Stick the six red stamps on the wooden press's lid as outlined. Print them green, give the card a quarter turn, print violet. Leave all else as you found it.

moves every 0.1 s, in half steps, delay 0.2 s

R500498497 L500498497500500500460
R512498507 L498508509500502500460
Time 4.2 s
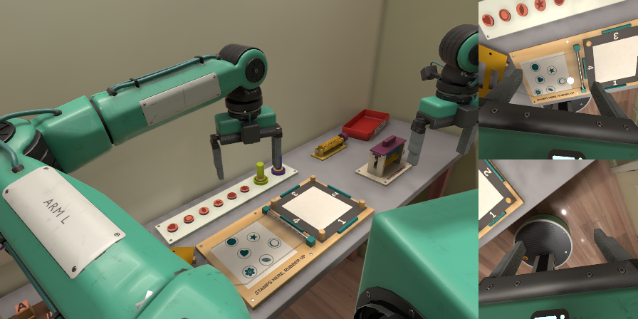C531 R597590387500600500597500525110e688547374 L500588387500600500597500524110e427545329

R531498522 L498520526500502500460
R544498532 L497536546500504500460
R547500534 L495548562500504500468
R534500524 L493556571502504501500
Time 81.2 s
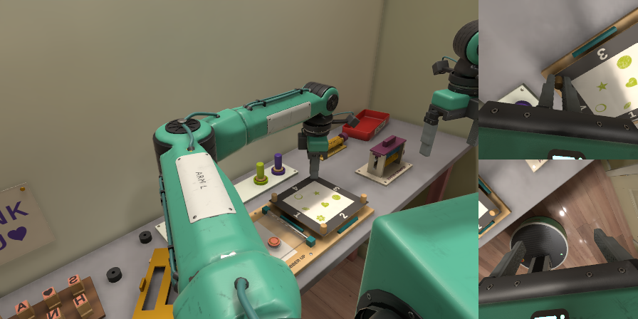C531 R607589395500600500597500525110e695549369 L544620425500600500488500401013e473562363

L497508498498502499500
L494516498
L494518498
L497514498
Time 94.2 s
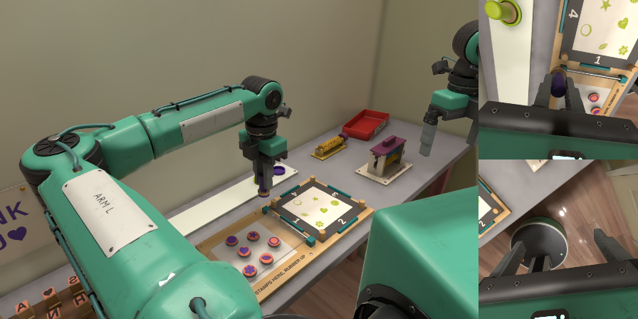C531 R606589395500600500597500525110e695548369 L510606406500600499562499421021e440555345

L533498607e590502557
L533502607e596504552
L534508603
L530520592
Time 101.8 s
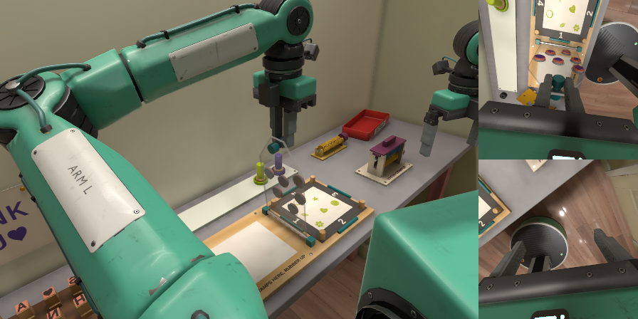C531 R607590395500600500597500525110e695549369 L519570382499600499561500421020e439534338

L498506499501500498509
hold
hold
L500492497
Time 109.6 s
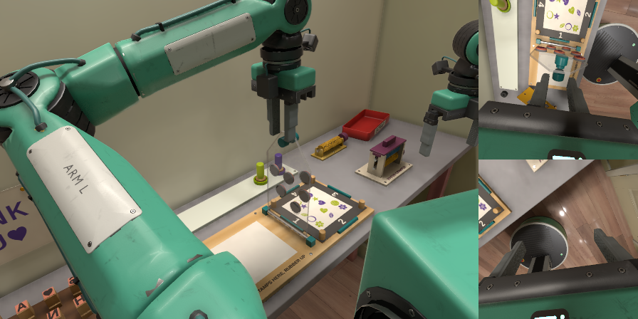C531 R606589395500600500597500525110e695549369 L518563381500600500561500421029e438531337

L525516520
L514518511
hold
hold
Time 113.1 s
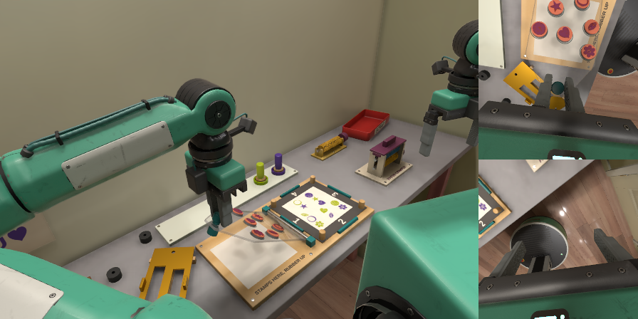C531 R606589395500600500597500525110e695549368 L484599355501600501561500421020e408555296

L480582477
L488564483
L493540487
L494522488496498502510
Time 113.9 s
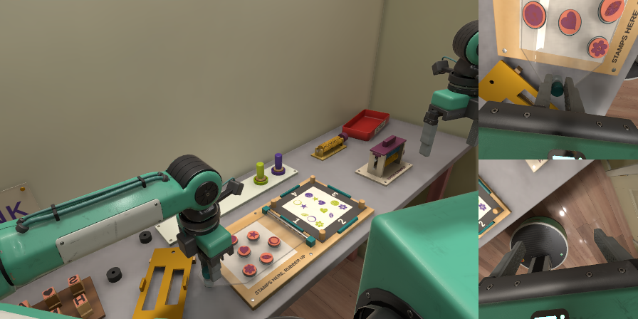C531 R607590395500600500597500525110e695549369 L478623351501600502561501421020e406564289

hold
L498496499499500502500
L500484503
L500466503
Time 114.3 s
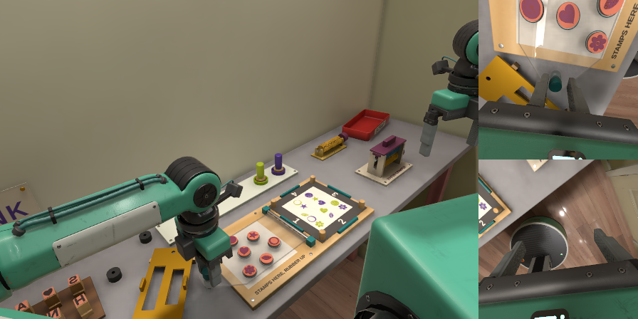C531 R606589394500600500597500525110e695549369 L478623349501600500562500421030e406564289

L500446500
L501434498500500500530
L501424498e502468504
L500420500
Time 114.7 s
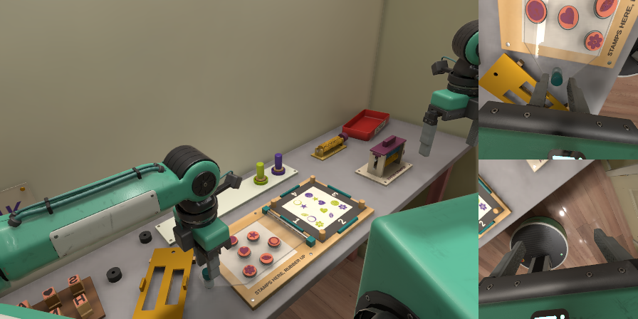C531 R606589395500600500597500525110e695549369 L478615350500600500561500421030e406560289

L500430500
L501452498
L501474498
hold
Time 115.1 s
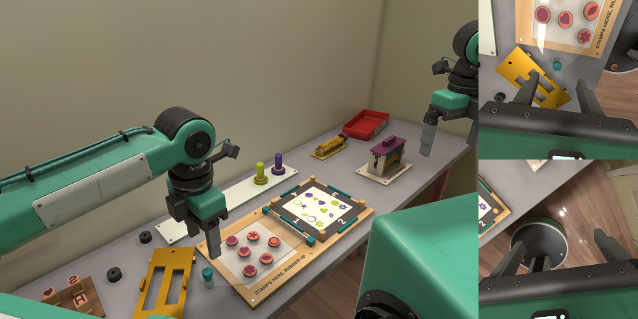C531 R606589395500600500597500525110e695549369 L478599350500600500561500421060e407555290

hold
hold
hold
hold
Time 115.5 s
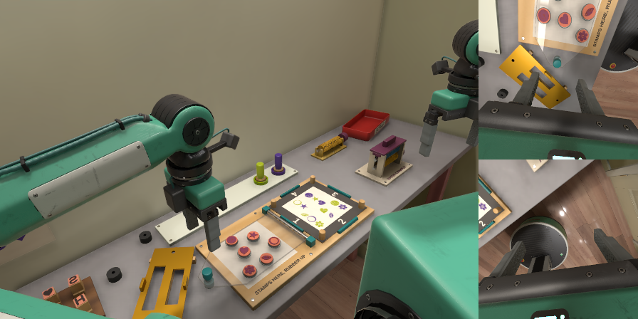C531 R606589395500600500597500525110e695549369 L478597350500600500561500421060e407555290

hold
hold
hold
hold
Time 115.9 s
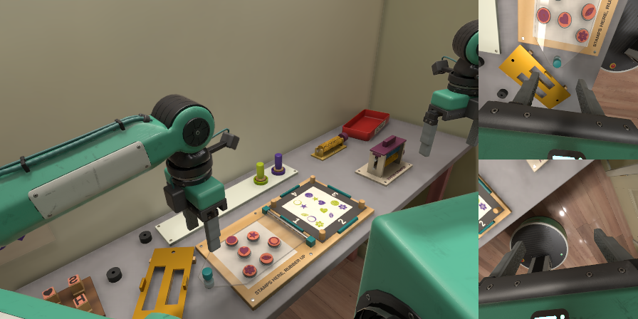C531 R606589395500600500597500525110e695549369 L478598350500600500561500421060e407555290

hold
hold
hold
hold
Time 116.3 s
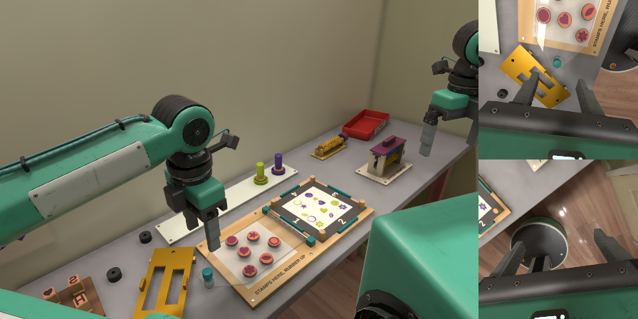C531 R606589395500600500597500525110e695549369 L478598350500600500561500421060e407555290

done
